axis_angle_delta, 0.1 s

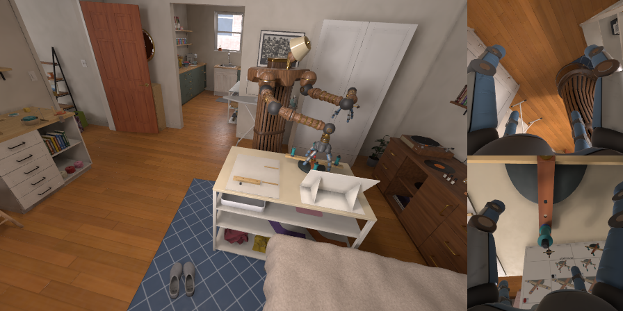R 777 -122 978, 0 0 -100, 99 10 0, 195, tips 0 -111 179, 145 0 158, 0 109 179, -146 0 158. L 251 665 1079, 0 0 -100, 95 -31 0, 195, tips 0 110 179, 110 0 179, 0 -110 179, -110 0 179. Base. Camera 1699 -1247 1790, -78 34 -53, 37 93 6

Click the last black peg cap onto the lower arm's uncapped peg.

right position: -0.3 -1.2 1.8; rotation: 0.99 -0.10 -0.06 0.1; gripper: 17.9; thumb: 0.0 1.4 0.0; index: 0.0 0.0 0.0; middle: 0.0 -1.0 0.0; ring: 0.0 0.0 0.0
base: 0.0 0.0 0.0
